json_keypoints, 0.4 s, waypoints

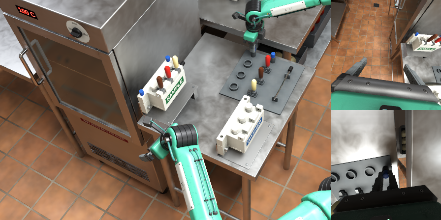R 727 -275 897, 0 0 -100, 18 -98 0, 16. L 611 443 1166, 64 0 -77, 0 -100 0, 110. Camera -56 895 2398, 47 -37 -80, -75 -64 -15
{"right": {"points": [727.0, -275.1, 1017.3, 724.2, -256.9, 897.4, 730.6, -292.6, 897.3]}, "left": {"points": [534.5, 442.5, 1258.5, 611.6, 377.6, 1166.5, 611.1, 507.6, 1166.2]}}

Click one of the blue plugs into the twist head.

{"right": {"points": [723.3, -265.0, 1076.6, 722.0, -254.6, 956.6, 725.5, -274.2, 956.5]}, "left": {"points": [534.4, 442.6, 1258.5, 611.5, 377.6, 1166.6, 611.0, 507.6, 1166.2]}}
